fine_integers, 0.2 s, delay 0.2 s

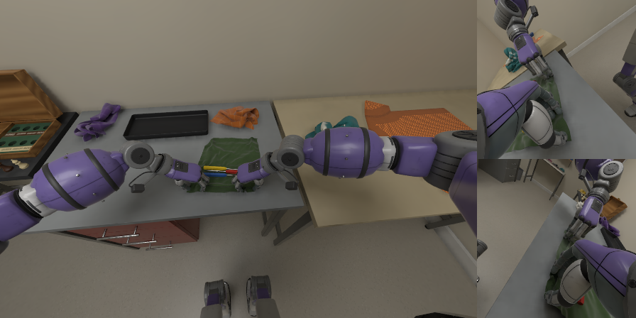R 381 -60 819, 0 0 -100, 13 99 0, 33, tips 15 23 124, 24 70 126, 6 71 125, -10 40 66. L 399 128 818, 0 0 -100, -3 100 0, 32, tips 15 -23 124, 24 -70 126, 6 -70 126, -10 -40 66. Base. Head -5 55. Camera 143 -6 1340, 57 -5 -82, -9 -100 0
38113,-6025,81926,-1991,-31340,38,3274,1513,2297,12434,2363,7050,12580,612,7093,12510,-997,4003,6602,39874,12791,81762,532,-31382,71,3182,1469,-2344,12424,2410,-7022,12591,608,-7031,12561,-1005,-4005,6613,0,0,0,-859,9583

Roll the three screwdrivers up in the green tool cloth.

38111,-6003,81178,-2020,-31354,32,3243,1507,2261,12436,2364,7058,12581,614,7088,12514,-995,4003,6612,39991,12778,81244,531,-31389,69,3179,1458,-2279,12447,2413,-7015,12592,605,-7023,12564,-1005,-4004,6645,-1,-10,0,-863,9581
